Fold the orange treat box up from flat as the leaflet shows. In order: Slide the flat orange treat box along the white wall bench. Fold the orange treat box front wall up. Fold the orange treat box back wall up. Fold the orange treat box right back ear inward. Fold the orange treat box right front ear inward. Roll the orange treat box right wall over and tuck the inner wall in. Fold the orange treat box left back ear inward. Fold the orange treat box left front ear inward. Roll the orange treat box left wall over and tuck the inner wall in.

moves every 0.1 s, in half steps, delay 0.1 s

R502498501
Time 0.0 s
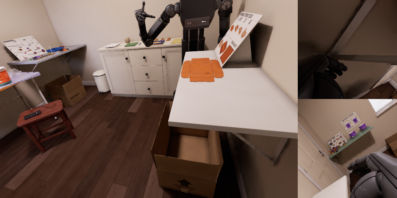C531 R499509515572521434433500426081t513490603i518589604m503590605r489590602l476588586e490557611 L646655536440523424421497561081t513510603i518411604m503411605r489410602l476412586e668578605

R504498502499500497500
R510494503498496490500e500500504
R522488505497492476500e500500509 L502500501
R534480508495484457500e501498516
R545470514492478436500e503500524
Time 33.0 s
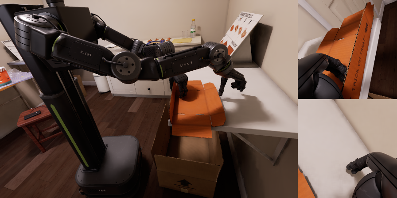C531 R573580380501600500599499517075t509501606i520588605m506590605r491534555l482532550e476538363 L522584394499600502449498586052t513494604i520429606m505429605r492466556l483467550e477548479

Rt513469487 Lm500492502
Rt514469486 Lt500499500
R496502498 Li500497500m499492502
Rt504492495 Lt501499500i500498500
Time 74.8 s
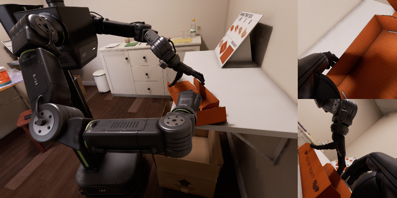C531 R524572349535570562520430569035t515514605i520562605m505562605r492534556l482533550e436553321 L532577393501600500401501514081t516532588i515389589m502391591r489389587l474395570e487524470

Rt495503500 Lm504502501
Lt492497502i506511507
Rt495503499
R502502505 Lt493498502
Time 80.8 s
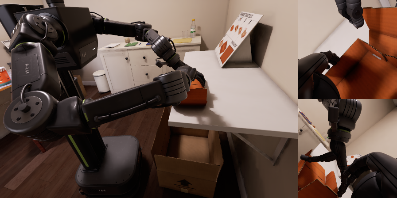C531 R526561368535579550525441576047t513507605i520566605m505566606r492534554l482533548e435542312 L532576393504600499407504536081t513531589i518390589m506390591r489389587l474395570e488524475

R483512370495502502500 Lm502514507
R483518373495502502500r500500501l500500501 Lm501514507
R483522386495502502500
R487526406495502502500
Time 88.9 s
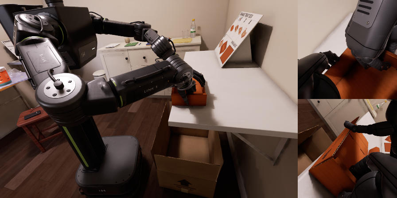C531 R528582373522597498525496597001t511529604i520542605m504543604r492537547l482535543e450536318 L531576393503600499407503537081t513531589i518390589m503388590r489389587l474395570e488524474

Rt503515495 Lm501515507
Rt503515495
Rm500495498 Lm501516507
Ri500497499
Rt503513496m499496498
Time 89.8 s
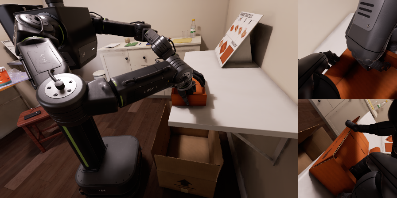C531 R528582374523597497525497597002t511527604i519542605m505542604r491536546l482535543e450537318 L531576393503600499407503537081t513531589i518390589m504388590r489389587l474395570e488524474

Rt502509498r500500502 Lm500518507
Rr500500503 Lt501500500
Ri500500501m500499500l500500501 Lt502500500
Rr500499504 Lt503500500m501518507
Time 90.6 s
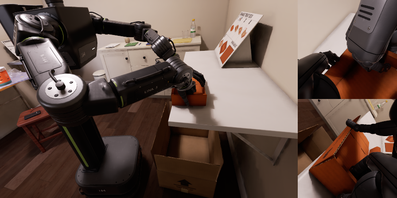C531 R529583374524597497525497597003t511526605i519542605m505542604r491536545l481535544e450537318 L532576393503600499407504537081t515531588i518390589m503388590r489389587l474395570e488524474

R497526496t503516495i499497498m500496498r500499505 Lt499500501m500519508
R498514495t505530487i498490495m499490494l501500501 Lt498500501
R496502494t508543474i496484490m498483488r500500504 Lt496500500
R498494495t508544471i495483490m498482487r500500503l500501499 Lm501520508
R498490495502498505500t508544471m498481486r500500502 L495512502502498505500t497500500
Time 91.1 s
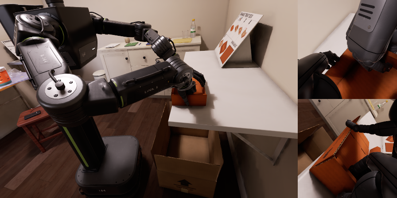C531 R528583374523597497525497597000t511528604i520541604m505541604r492536546l482534545e450537318 L532576392503600499407504537081t514532589i518390589m503389590r489389587l474395570e488524474

R499490497503490504500i495482489r500500501 L489512504502490505500t497499500
R499492497501484503500m498480485l500500499 L482512504501482507500
R499492497502478501500i495480488 L478512504501476507500m500519508
R498492499502476501500t505530485i497487493m499486491 L473512504502472505500
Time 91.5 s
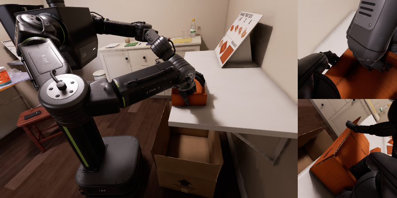C531 R528582373522598499519497598000t512529604i519542604m505542605r492537547l481535543e450537318 L531576392503600499405503532081t513531588i518390589m504389590r489389587l474395570e488524474

R500494500502476501500t501508498i499497499m500496498 L473512504502472505500t498499501e499494479
R500494500502478501500t500499500i501501500m500501500l500500501 L476506503501476503500m499520508e504478479
R500492500500484500500t500499500i501501500m500501500 L485486508500490500500m499520508e510456494
R500490500t499498499i500502499m500501499 L494466517499504497500m499519508e512448515
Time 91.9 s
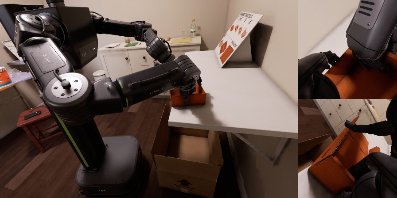C531 R528582373521598502507496600004t512527605i519543605m505544606r492536547l481535544e452537320 L528576392504600499402504519081t512531589i518390589m504390591r489389587l474395570e488523472

R499490502t499498499m500501499 L505452534499516493500e511448548
R496480503t500495499i500508500m500508499r500500501l501500501 L518448554496526489500t500500501m500506502e509456576
R496452503t501490500i501514501m500516499l501499502e505478494 L529450575496532487500t501500500m500488496e502472602
R496430504t501497500i501508501m500509500r500498505e509468491 L539460591495536484500m500483493e492488617
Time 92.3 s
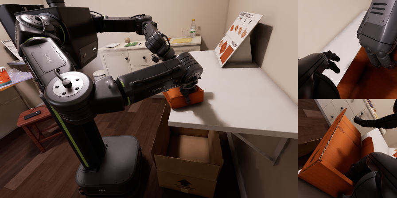C531 R528580373521598503504496600012t512524604i519548604m505549605r492536548l481535544e453536320 L530569397508600497404508527081t511531589i518390589m503407598r489389587l474395570e490515478

R498430508500504500500t501495501i500509501m500508501r500499503l501498503 L546472595493536483500t501500499m500485493e484498615
R498446517498512499500t500492501i500510501m500508501r500497504 L553484590491536482500m500492496e479500608
R499464533496522500500t500487500i500515500m500514500r500498503l501499502 L563492579489534481500e479504586
R501476547495532497500t500499500i500502500m500502500 L573496568489534481500e482498567
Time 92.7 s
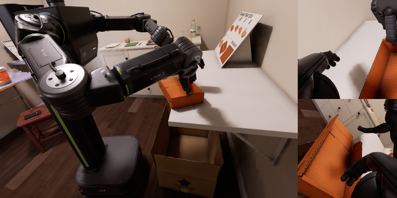C531 R528570374522598502506497600029t512517605i520559605m505560605r492534551l482533547e453531318 L536565410515599492411517543081t512531589i518390589m503391591r489389587l474395570e488514496

R501484561493538496500t500497500i500503500m500503500r500500502l500500501 L584496560488534480500
R502492571495544493500t500494500i500506500m500505500l500500501 L591498550486534479500
R502504580496546491500t500487500i500514500m500513500l500500501 L597502542483532480500
R503520578498546490500t500483500i500517500m500517500r500501501l500500501 L591502533483528480500
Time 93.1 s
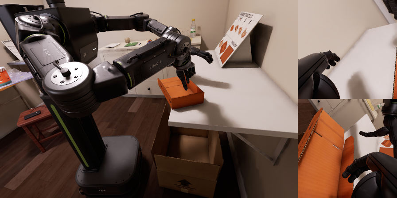C531 R529567383523597493528501596048t512508605i520569606m505569605r492533554l482532549e455531319 L551565420523596481425529559081t512531588i518390589m503389591r489389587l474395570e486513505

R502542557499544493500t501483499i500515500m500518500 L567498523488518485500
R500560531500538496500 L538494513
R499572506502530496500i500506499
R496574491504522496500
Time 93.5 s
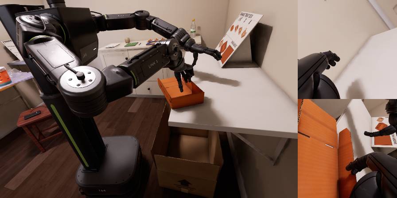C531 R530574391523596486550500587081t513491604i520586605m505588605r492534555l482532550e457535323 L562565423527592473434538565081t512531588i518390589m503389591r489389587l474395570e487510503

R496566485t500499500i500502499
R496554485
R498540490
R498528495500502500500
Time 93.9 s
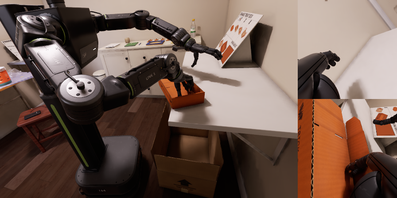C531 R530584389524596486556498583081t513489603i520586605m505589605r492534555l482532550e454540324 L562565423528592473434539564081t512531588i518390589m503389591r489389587l474395570e487510502

Ri500503499
R500518496i501503499
hold
Ri502503499
Rt503501501
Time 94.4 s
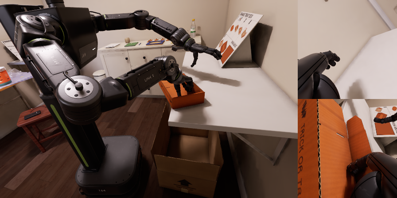C531 R530585389524596487556497582081t511489603i519588605m505590605r492534555l482532550e454541324 L562565423528592472434539564081t512531588i518390589m503389591r489389587l474395570e487510502

hold
Ri502502499
Ri503502499
L502502496
Rt503501500
Rt504502501 L502502496
hold
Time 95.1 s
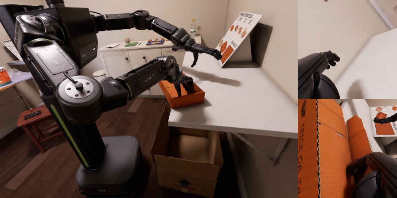C531 R530585389524596487557497582081t512489603i519589604m506590605r492534555l482532550e454541324 L562565423528592472434539564081t512531588i518390589m503389591r489389587l474395570e487510502

Rt506502501
Rt504502501m499500501
hold
hold
Rt505503501 Lt500500501i500502502
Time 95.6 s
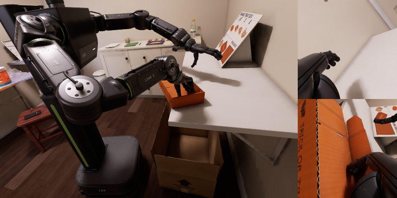C531 R530585389524596486556497582081t512489603i520589604m505590605r492534555l482532550e454541324 L562565422528592473434539564081t512531588i518390589m503389591r489389587l474395570e487510501

Lt502495506i501507507m501504504r500511506l501502503
Rm499500500 Lt501489511i502515512m501511509r500545509l502520516
Ri502503498 Lt502484512i502516512m502516512r501572486l506555514
Lt500484509i501515509m501517510r502563464l508568488
Lt499489504m501512506r502534463l506551465
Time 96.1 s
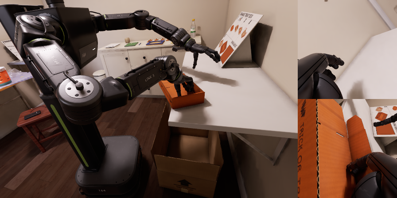C531 R530585389524596486556498582081t512489603i520589604m505590605r492534555l482532550e454541324 L562565422528592473434539564081t514524597i519399598m504396597r489416597l475405580e487510501

Rm500499500 Lt499494502
Rt505504501 Ll501503486
Lr500500498
Ri502503498 Lr500500498l500500498
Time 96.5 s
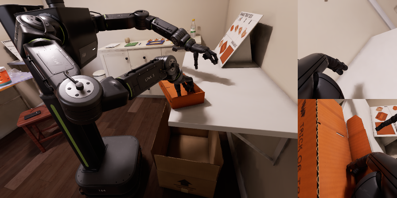C531 R530585389524596486557498582081t512489603i520589604m505590605r492534555l482532550e454541324 L562565422528592473434539564081t513510603i519411604m505410605r492466559l482467552e487510501

Ri502503498
R502518496i502503498 Lr500500498
R509518496500502500500t506505502 L498500499500496500500r500500498
R517518493500506500500i502504498m501498501 L498500499500492500500
R525518490500508500500 L499500502500490500500
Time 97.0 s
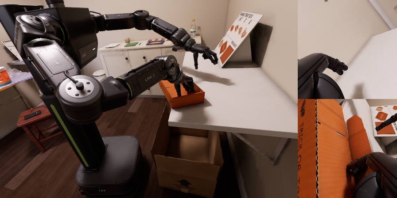C531 R530585389524596486557498582081t513488603i521589604m505590605r492534555l482532550e454540324 L562565422528592473434539564081t513510603i520411604m505410605r492466556l482467550e487510501

R530520488500510500500i500505497m500499500 L499502502500488500500
R531520487500510500500t502506502m499500500 L502502501500488500500
R530520486t500507502i499505497 L502502501500488500500
R522520488500506500500t499508502i499505497
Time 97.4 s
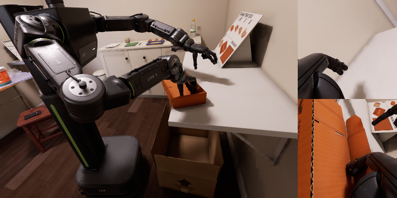C531 R533585388524596485560498580081t517487603i522589604m506588605r492534555l482532550e456541326 L561565423529592474431539561081t513510603i520411604m505410605r492466556l482467550e486515503

Rt498509502m498502500
Ri500505497
Rt498510502
Rm499502500
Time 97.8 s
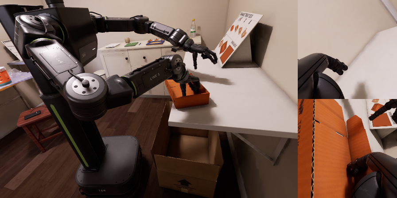C531 R536585387523596484562498578081t516487602i520591603m505589605r492534555l482532550e457541327 L562565423530592475428539558081t513510603i520411604m505410605r492466556l482467550e486517503

Rt499510502
Ri501503498
Le495522502
Rt498507501 Le487548504
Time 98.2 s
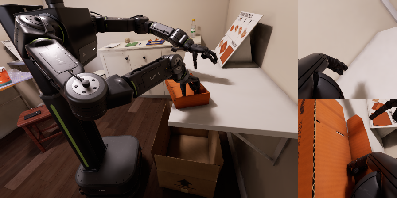C531 R536585387522596484563499578081t516488603i520592603m505590605r492534555l482532550e457541327 L561565423530592475428539558081t513510603i520411604m505410605r492466556l482467550e486517503

Le481572502
Ri501502499 Le478584495
Ri501501499m501499501 Le475590487
Ri501501499 Le472590479
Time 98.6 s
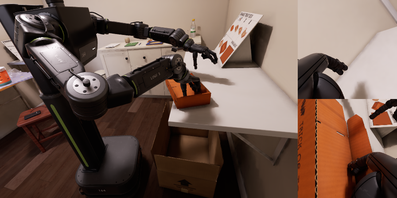C531 R536585387522596483563499578081t513489603i520592603m504591605r492534555l482532550e457540327 L562565423530592475428539558081t513510603i520411604m505410605r492466556l482467550e484526503

Rt501505500 Le471590469
Ri502501499m502498501 Le467590459
Rt501504500 Le465586449
Rt501505501i502501499 Le465582440
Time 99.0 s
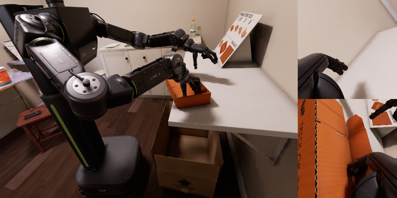C531 R536585387523596483563499578081t513489602i520592603m504591605r492534555l482532550e457540327 L561565423530592475428539558081t513510603i520411604m505410605r492466556l482467550e479539499

Rt501505501i501501499 Le465572435
Ri501501499m502498500
Ri501501499 Le485528468
Rm502498500
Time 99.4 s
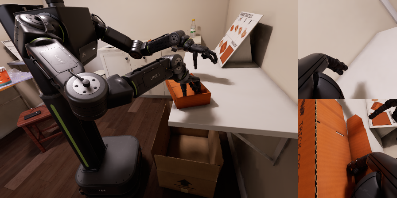C531 R537585387523596484563498578081t513488602i520591603m505590605r492534555l482532550e457540327 L562565423530592475428539558081t513510603i520411604m505410605r492466556l482467550e474551491

Rt501506501i501501499 L500500500
Rm502497501
hold
Ri501500499m503497501
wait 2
L500544500498498499500
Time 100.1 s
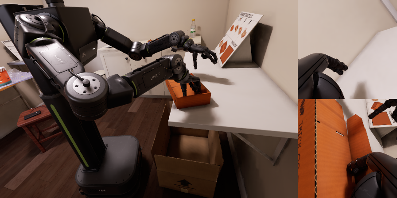C531 R537585387523596484563498578081t513488602i520591603m505591605r492534555l482532550e457540327 L561565423530592475428539558081t513510603i520411604m505410605r492466556l482467550e473553489

Rt501507501m503496500 L491582500497498496500
L452582494495502493500
Rt501507502m502496501 L410554484492506489500
Ri502500499 L393520459492510489500
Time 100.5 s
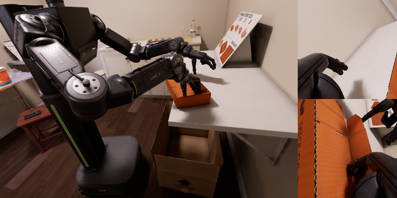C531 R537585387523596484563498578081t513488602i520591603m506590605r492534555l482532550e457540327 L560574423532591474428541557081t513510603i520411604m505411605r492466556l482467550e470557489

L404500433493512492500
Rt501508502 L444488407494512495500e493510474
Ri501501499 L486484394496512496500e528484454
Rt501508502i501501499 L529490403496512498500
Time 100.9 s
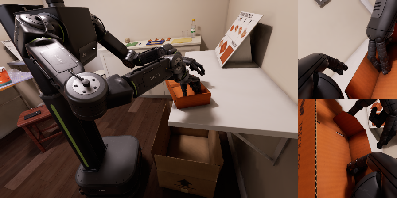C531 R537585387523596484563498578081t513488602i520590604m506590605r492534555l482532550e457540327 L545576414535588469434547559081t513510603i520411604m505411605r492466556l482467550e461565490

Ri501501499 L554498424498514499500
Ri501501499m501496501 L551500452499512502500
L530492475503512504500
Ri501502499 L503472490508516506500
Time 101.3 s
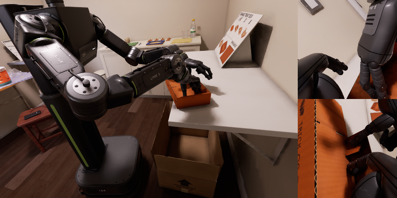C531 R537585387523596484563498578081t513488602i520590604m506590605r492534555l482532550e457540327 L549575402533588466438548562081t513511603i520411604m505411605r492466556l482467550e469558482

L481450497511522510500t500492502i500506501m500503500
L459444506514526512500t499490502i500511501m500509500
L442452518516528513500i500514501m500512500
L424472540517526511500t499494500i500505500m500512500
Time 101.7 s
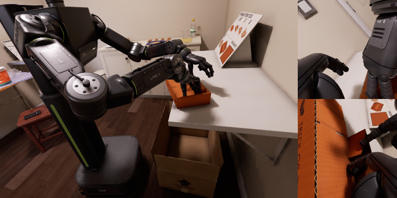C531 R537585387523596484563498578081t513488602i520591604m506590605r492534555l482532550e457540327 L549569400526591467443542571078t513506604i519417605m505414605r492466556l482467550e474553483

L411492561515524510500t500502500i500505500m500505500
Rt501507502 L404506579514520507500t500501500i501500500m500501500
Rt501507501 L400512588514518507500t501487501i500508500m500505500r500500499l500500499
L404512584514516507500t500499500i500501500m500502500r500499500l501500500
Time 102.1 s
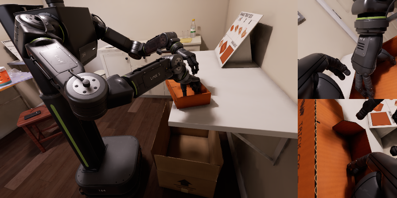C531 R537585387523596484563498578081t513488602i520591604m506590605r492534555l482532550e457540327 L536566408518594472451533581066t512503605i520425605m505424605r492466556l482467550e472553494

Rt501507501m501497501 L408510572513516506500t500498499r500500501
Rt501506501 L405508569513516506500t500501499r500500501
Ri501502499 L398506569513518505500t500499499
L392506571513516505500t500493500i500504500m500504500r500500499
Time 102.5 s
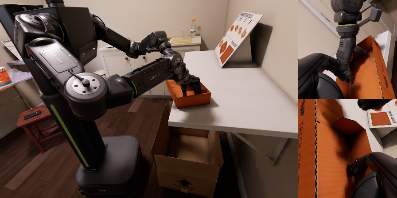C531 R536585387523596484563498578081t513488602i520591604m505590605r492534555l482532550e457540327 L523567419514596476457528586059t513498605i520426605m505426605r492466556l483467550e465554508

L398514569513514505500t501477499i499512500m500511499r500500497l500500498
L422548553509510505500t500499500i500499500m500499500r500500499l499500500
L456578534t500505500
L504582520r500500501l500500501
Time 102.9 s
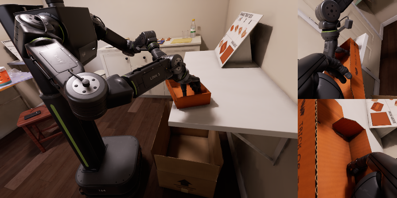C531 R536585387523596484563498578081t513488602i520591604m505590605r492534555l482532550e457540327 L505570431511598482464521591038t513484605i519433606m505433605r492466554l482467549e457553521

L546566507r500500501
L584538489
L603514465
Rm501496500 L592498432
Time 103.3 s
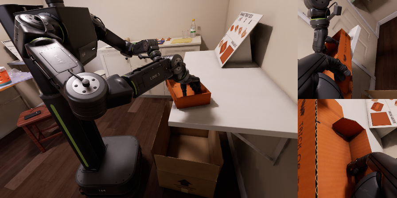C531 R536585387523596484563498578081t513488602i520591603m505590605r492534555l482532550e457540327 L509581433510598483465520592057t513495605i520426605m505426605r492466555l482467550e455555521

L565492407
L519492400
L481496410
Rm501496501 L467498436
